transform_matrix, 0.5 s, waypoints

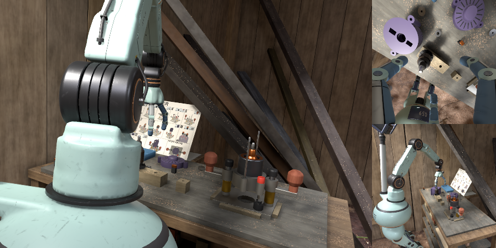R 488 55 207, 0 0 -100, -17 -99 0, 116, tips 0 -66 146, 57 33 146, -57 33 146. Base. Camera -511 -214 422, 97 13 -18, 15 -98 9
matrix: 0.985 -0.172 0.001 0.488 -0.172 -0.985 0.002 0.055 0.001 -0.002 -1.000 0.207; gripper: 0.116; thumb: 0.000 -0.066 0.146; index: 0.057 0.033 0.146; middle: -0.057 0.033 0.146
base: 0.000 0.000 0.000

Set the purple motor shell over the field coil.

matrix: 0.980 -0.199 -0.001 0.517 -0.199 -0.980 0.008 0.158 -0.002 -0.008 -1.000 0.160; middle: -0.058 0.033 0.146
